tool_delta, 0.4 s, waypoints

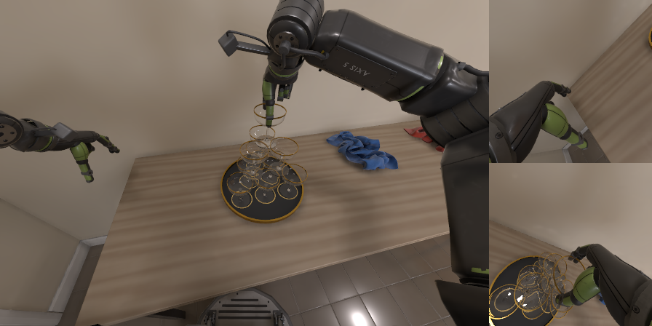R 66 222 414, 1 100 0, 7 0 100, 78, tips 15 0 124, 23 91 126, 6 95 125, -11 43 56, -22 42 51. L -417 343 341, -1 100 1, 0 1 -100, 96, tips 15 12 123, 24 -105 124, 7 -106 125, -10 -40 66, -21 -40 59. Base. Head 0 45. Camera 544, 0 71 70, 100 0 0

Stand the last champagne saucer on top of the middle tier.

R500500500500500500503t500498500i500502500m500502500r500500500l500500500 L500500500500500500500t500500500i500500500m500499500r500500500l501500499
